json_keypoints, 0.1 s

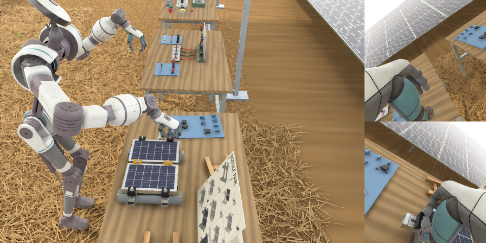R 726 -272 115, 1 1 -100, 99 -15 1, 1, tips 25 43 134, 27 72 136, 9 56 78. L 444 524 291, 0 1 -100, -100 0 0, 40, tips 21 -28 153, 33 -89 155, 9 -88 155. Base. Camera 807 -1739 1232, -1 83 -56, 100 3 2
{"right": {"points": [725.2, -272.3, 234.6, 715.8, -270.0, 114.5, 736.2, -273.1, 114.6], "thumb": [25.4, 42.9, 133.7], "index": [27.4, 71.9, 135.6], "middle": [8.8, 56.2, 78.2]}, "left": {"points": [443.7, 523.3, 410.7, 414.2, 524.1, 290.5, 474.2, 524.0, 290.8], "thumb": [21.0, -28.1, 153.2], "index": [33.4, -88.8, 154.7], "middle": [8.6, -88.1, 154.7]}, "base": [0.0, 0.0, 0.000]}

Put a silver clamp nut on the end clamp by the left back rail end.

{"right": {"points": [724.8, -272.4, 234.6, 717.2, -266.2, 114.6, 733.7, -277.6, 114.6], "thumb": [25.6, 53.0, 129.1], "index": [29.1, 61.7, 130.1], "middle": [8.8, 56.2, 78.1]}, "left": {"points": [444.1, 523.0, 410.3, 414.8, 523.7, 290.1, 474.5, 523.6, 290.4], "thumb": [21.1, -28.2, 153.2], "index": [33.4, -89.0, 154.8]}, "base": [0.0, -0.1, 0.000]}
